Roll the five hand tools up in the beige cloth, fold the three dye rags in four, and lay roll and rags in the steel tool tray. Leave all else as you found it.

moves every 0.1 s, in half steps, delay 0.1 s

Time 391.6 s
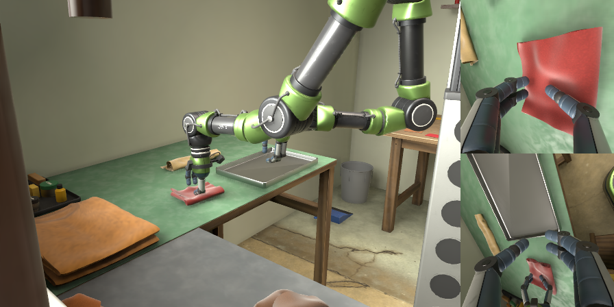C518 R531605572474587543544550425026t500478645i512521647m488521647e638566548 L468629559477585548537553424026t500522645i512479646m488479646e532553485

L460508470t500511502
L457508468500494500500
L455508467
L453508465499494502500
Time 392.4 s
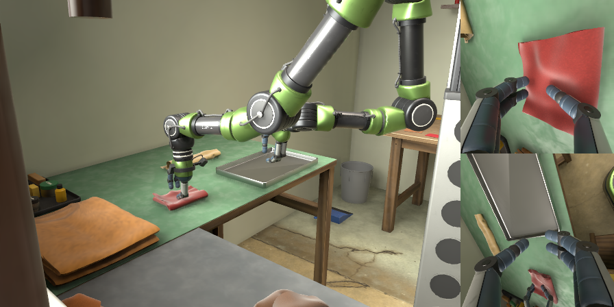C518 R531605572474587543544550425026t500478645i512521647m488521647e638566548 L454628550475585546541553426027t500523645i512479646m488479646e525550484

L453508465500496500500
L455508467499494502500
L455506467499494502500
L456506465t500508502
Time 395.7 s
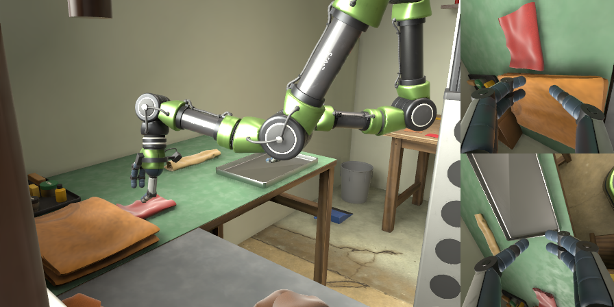C518 R530605572475587543545550425026t500478645i512521647m488521647e638566548 L438607499462587530542545422037t500528645i512474647m488474646e532559463

L520490390486498500500
L518496389485498497500
L518500389485498497500
L517500388485496497500
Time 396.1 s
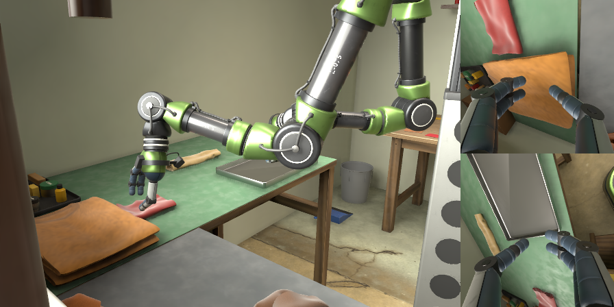C518 R530605572475587543545550425026t500478645i512521647m488521647e638566548 L441605480461589523543539419037t500528645i512474647m488474646e537562458

L518502389483496496500
L518500389483496496500
L518500389483498496500
L518500389485498497500
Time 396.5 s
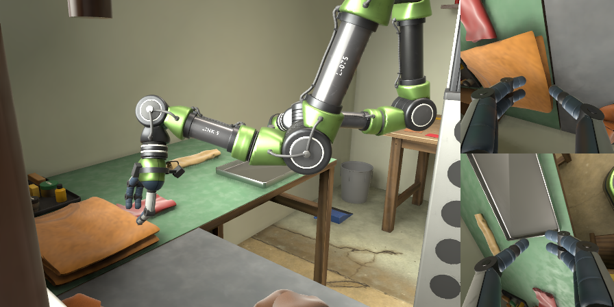C518 R530605572475587543545550425026t500478645i512521647m488521647e638566548 L444605462463592514545531416037t500528645i512474647m488474646e541563453

L517500388485498497500
L518500389485498497500
L518500389485496497500
L519500392485496497500
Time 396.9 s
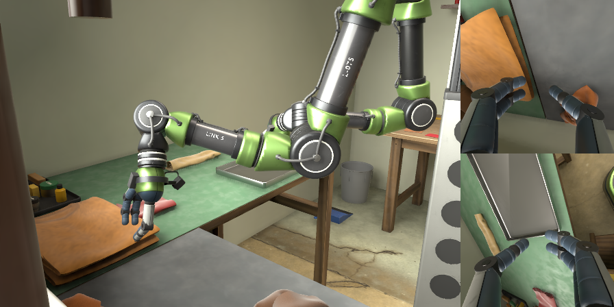C518 R530605572475587543545550425026t500478645i512521647m488521647e638566548 L446606443464593506546524415037t500528645i512474647m488474646e543564450

L515500396486496495500
L514500413488498496500
L511500435
L507498461493500500500
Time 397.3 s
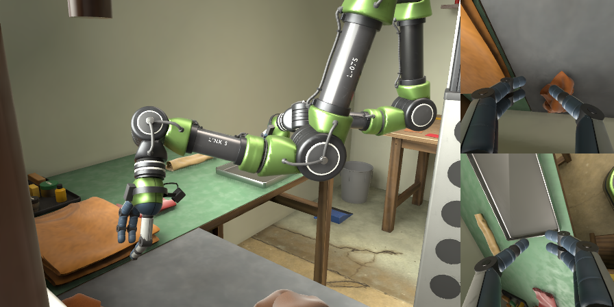C518 R530605572475587543545550425026t500478645i512521647m488521647e638566548 L449606425466594499548516414037t500528645i512474647m488474646e544564447

L505498482
hold
hold
hold
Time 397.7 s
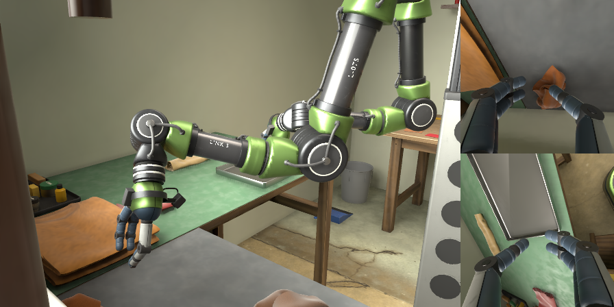C518 R530605572475587543545550425026t500478645i512521647m488521647e638566548 L449606420467594496548514413037t500528645i512474647m488474646e544565446

hold
hold
hold
L503498502
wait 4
R503492499e500494500 L503492499e498492499
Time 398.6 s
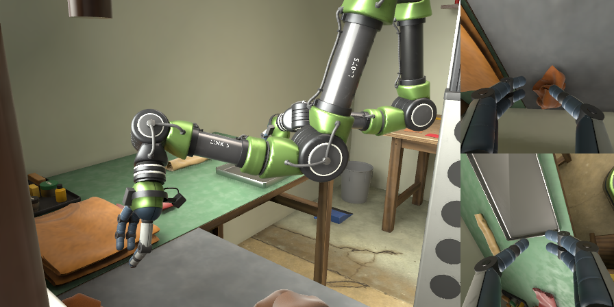C518 R530605572475587543545550425026t500478645i512521647m488521647e638566548 L450606421467594496548513413037t500528645i512474647m488474646e545565447

R503478499e500478500 L503476499e498478499
R503460499e498462499 L503460499e498460499
R503450499e498450499 L502450501e498450499
R503452499e498452499 L502452501e498450499
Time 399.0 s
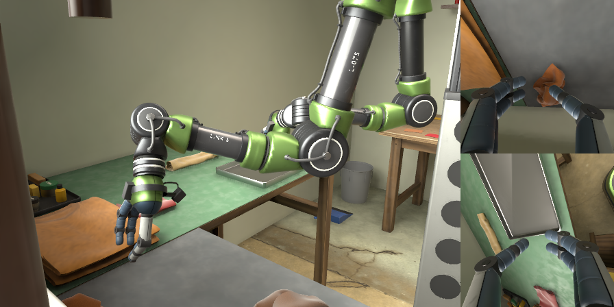C518 R530601572475587543545550425026t500478645i512521647m488521647e638563548 L450602420467594496548513413037t500528645i512474647m488474646e545562447

R502466501e498466499 L502466501e498464499
hold
R502494501
hold
